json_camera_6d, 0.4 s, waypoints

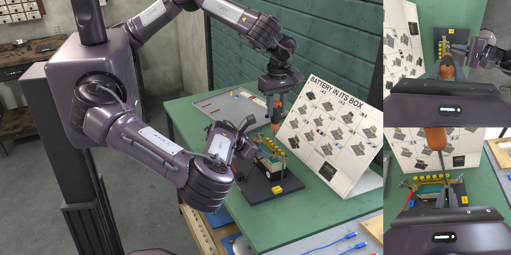R 250 89 1104, 79 33 51, 33 47 -82, 8. L 267 -54 1033, 7 84 53, -95 22 -21, 31. Base. Camera 814, -8 -85 -52
{"right": {"position": [0.250, 0.089, 1.104], "rotation": [0.517, -0.815, -0.263, 0.331, 0.474, -0.816], "gripper": 0.008}, "left": {"position": [0.267, -0.054, 1.033], "rotation": [0.295, 0.490, -0.820, -0.953, 0.217, -0.213], "gripper": 0.031}, "base": [0.000, 0.000, 0.000]}

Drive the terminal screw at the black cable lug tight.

{"right": {"position": [0.250, 0.090, 1.104], "rotation": [0.516, -0.815, -0.264, 0.333, 0.474, -0.815], "gripper": 0.000}, "left": {"position": [0.268, -0.051, 1.035], "rotation": [0.104, 0.517, -0.850, -0.991, 0.126, -0.044], "gripper": 0.022}, "base": [0.000, 0.000, 0.000]}
